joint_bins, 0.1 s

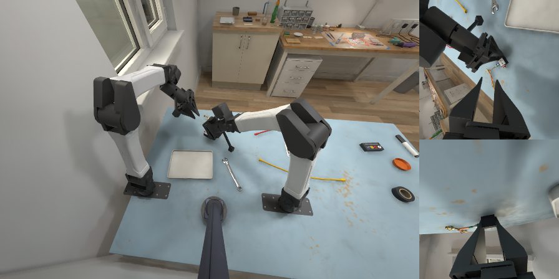R joints 46 21 113 3 81 -9, 371 48 14, 35 59 -72, -86 52 0, 24. L joints 9 17 89 61 50 19, 387 126 145, 6 -66 -75, -7 75 -66, 27. Camera -88 8 635, 57 6 -82, 10 -99 0

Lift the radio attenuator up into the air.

128 124 121 139 125 125 48 129 128 129 127 128 129 93
